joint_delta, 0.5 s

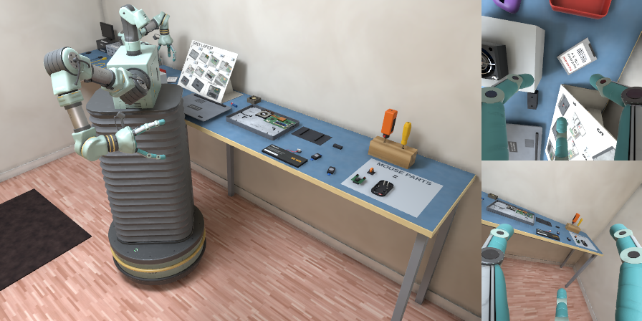R joints 31 136 -108 118 15 96 85, 175 -485 1100, 88 47 -8, 47 -88 -4, 142, tips 0 -82 147, 71 41 147, -71 41 147. L joints 92 123 -79 81 -139 128 -4, 49 746 992, 1 0 -100, 10 100 0, 90, tips 0 53 146, 46 -26 147, -46 -26 146. Torso joints 346. Base. Camera 439 -1760 1788, 2 85 -53, 100 -3 -1

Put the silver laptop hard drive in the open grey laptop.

R501501500500500499502500 L634396304232546333448501t500500500i500501500m500500500 B500500500
